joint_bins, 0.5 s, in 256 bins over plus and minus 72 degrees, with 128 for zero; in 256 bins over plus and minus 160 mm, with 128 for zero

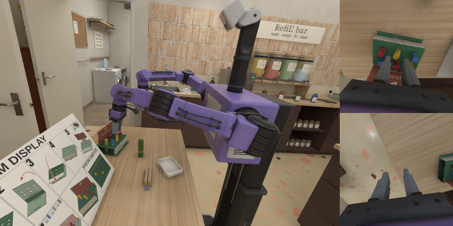R joints 122 69 62 106 -45 -108 79, 480 -346 156, 0 0 -100, 17 98 0, 34. L joints 101 -13 69 47 82 90 -160, 581 -107 104, 13 -2 -99, 17 98 1, 29. Torso joints 774. Base. Camera 349 645 512, -5 -93 -36, -100 2 9

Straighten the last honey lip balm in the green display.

128 128 128 128 128 128 128 92 128 128 128 129 128 127 129 78 128 128 128 128
